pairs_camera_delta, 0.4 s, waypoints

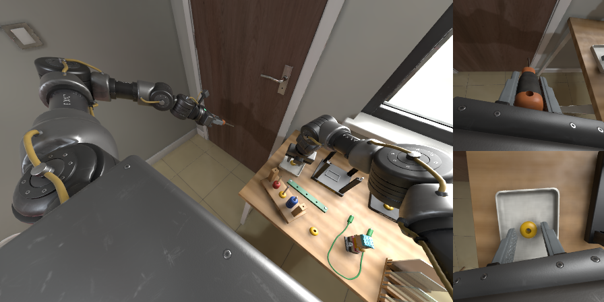R 335 53 747, 12 42 90, 88 37 -29, 42. L -40 -150 738, 61 8 79, 56 65 -51, 32. Base. Camera 646, 0 -62 -79

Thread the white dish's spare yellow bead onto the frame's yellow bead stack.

R: position x=+0 y=+4 z=+6 rotation rx=+0.1 ry=+0.0 rz=+0.0 | L: position x=+0 y=+0 z=-1 rotation rx=+0.1 ry=+0.0 rz=+0.0 grip=-32 | base forward=+0 left=+0 turn_left=+0.0
